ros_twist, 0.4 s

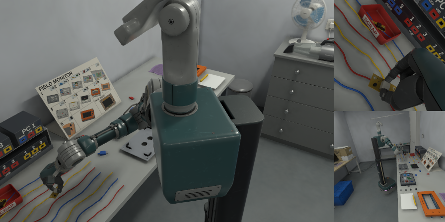R 473 -256 886, 0 0 -100, 91 -42 1, 4, tips 15 33 124, 16 59 125, 7 45 63, -10 43 56, -22 41 51. Base. Camera 158 502 1715, -12 -82 -57, -99 16 -2

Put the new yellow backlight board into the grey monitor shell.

twist: {linear: {x: 0.000, y: 0.001, z: 0.035}, angular: {x: 0.00, y: 0.00, z: 0.00}}
gripper: {position: 0.000}
thumb: {thumb_x: 0.000, thumb_y: 0.000, thumb_z: 0.000}
index: {index_x: 0.000, index_y: 0.000, index_z: 0.000}
middle: {middle_x: 0.000, middle_y: 0.000, middle_z: 0.000}
ring: {ring_x: 0.000, ring_y: 0.000, ring_z: 0.000}
little: {little_x: 0.000, little_y: 0.000, little_z: 0.000}
cmd_vel: {linear: {x: 0.000, y: 0.000}, angular: {z: 0.000}}
